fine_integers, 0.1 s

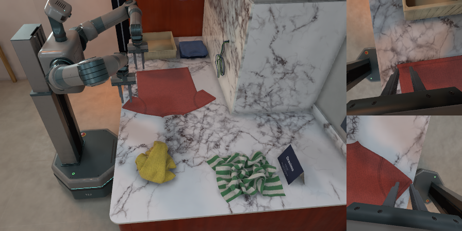R 391 -217 48, 0 0 -100, -100 -7 0, 36. L 462 141 47, 0 0 -100, 100 7 0, 36. Base. Camera 563 -1402 959, 6 75 -66, 100 -8 -1
39052,-21667,4799,22963,-21430,-16,3572,46173,14119,4741,-21476,-22923,-29,3557,0,0,0

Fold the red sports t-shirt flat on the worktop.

39042,-21790,4520,22964,-21425,-15,3572,46184,14080,4476,-21475,-22924,-28,3557,8,19,0
